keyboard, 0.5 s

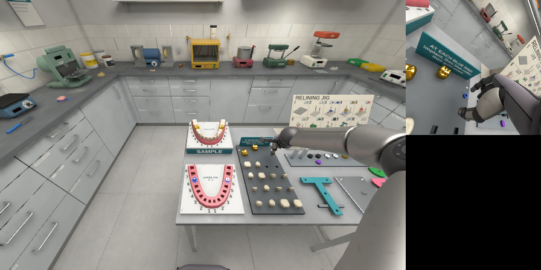R 342 500 443, 0 100 0, 44 0 90, 26, tips 13 13 104, 13 66 105, 6 37 62, -8 34 55. Base. Camera 567, 0 67 74, 100 0 0

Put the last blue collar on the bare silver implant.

> d7 w3 e2
